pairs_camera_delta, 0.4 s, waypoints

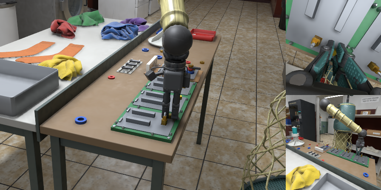R 86 53 1030, -5 90 43, 14 -42 90, 9. Camera 515, 5 -90 -42

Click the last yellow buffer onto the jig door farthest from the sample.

position x=-1 y=+8 z=+4 grip=-9
